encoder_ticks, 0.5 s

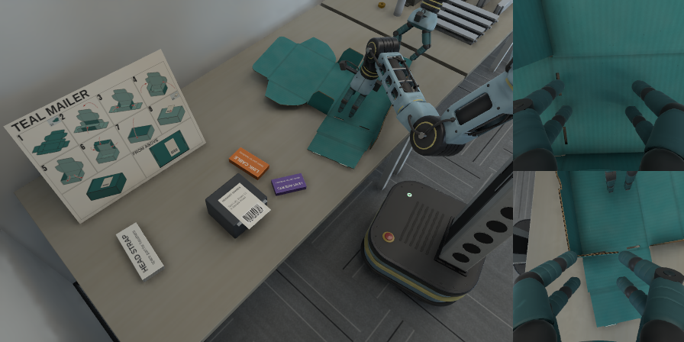R joints 82 67 -113 122 82 -41 58, 380 -158 873, 9 44 -89, 99 -11 4, 48, tips 19 -32 131, 19 31 131, -19 31 131, -19 -32 131. L joints 20 10 -44 91 13 -91 134, 448 59 784, 18 0 -98, 1 -100 0, 78, tips 19 47 131, 19 -48 131, -19 -42 131, -19 44 131. Torso joints 745. Base. Camera 221 946 1619, 33 -48 -81, -83 -56 -1
2980,2810,758,3435,2986,1578,2706,48,19,-32,131,19,31,131,-19,31,131,-19,-32,131,2271,2161,1546,3089,2200,1011,3574,78,19,47,131,19,-48,131,-19,-42,131,-19,44,131,745,0,0,2048

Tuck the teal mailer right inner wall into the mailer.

2944,2800,791,3301,3216,1556,2716,51,19,-34,131,19,33,131,-19,34,131,-19,-34,131,2286,2200,1622,3133,2286,904,3526,64,19,40,131,19,-39,131,-19,-38,131,-19,38,131,745,0,0,2048
